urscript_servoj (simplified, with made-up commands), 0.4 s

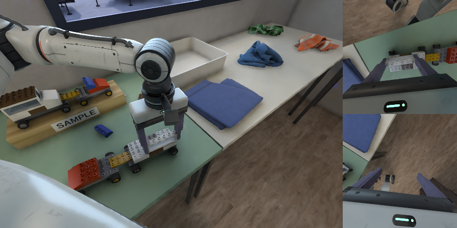R joints 132 37 -116 69 -60 103 -149, 510 -290 308, 0 0 -100, -4 -100 0, 128. L joints 97 45 -95 123 94 -87 -52, 366 161 75, 0 1 -100, -78 63 1, 95. Torso joints 275. Base. Head 24 46. Camera 143 32 464, 63 28 -73, 40 -92 0
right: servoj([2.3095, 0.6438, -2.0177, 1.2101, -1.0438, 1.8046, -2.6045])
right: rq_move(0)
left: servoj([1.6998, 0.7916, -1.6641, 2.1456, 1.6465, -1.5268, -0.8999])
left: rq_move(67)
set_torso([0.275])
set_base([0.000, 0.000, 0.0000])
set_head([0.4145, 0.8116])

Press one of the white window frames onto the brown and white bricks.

right: servoj([2.3058, 0.6387, -2.0180, 1.2020, -1.0437, 1.8052, -2.6076])
left: servoj([1.6621, 0.7861, -1.6856, 2.1365, 1.6059, -1.5033, -0.9010])
left: rq_move(89)
